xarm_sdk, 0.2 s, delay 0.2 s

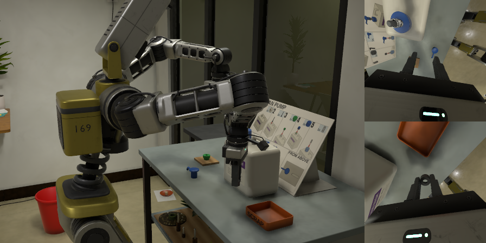R 385 -168 108, -1 1 -100, -67 -74 0, 24. L 451 80 267, -1 0 -100, -100 0 1, 42. Base. Camera -209 -1184 612, 36 90 -26, 93 -38 -1
right.set_servo_cartesian([384.7, -168.2, 107.9, -180.0, 0.5, -42.1])
right.set_gripper_position(186)
left.set_servo_cartesian([451.2, 80.5, 266.6, 179.6, 0.1, -90.1])
left.set_gripper_position(322)
base.move(0.0, 0.0, 0.0)

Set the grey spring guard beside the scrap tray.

right.set_servo_cartesian([380.2, -174.8, 42.2, -180.0, -0.1, -54.7])
right.set_gripper_position(109)
left.set_servo_cartesian([515.9, 33.4, 305.8, 179.9, 0.1, -90.1])
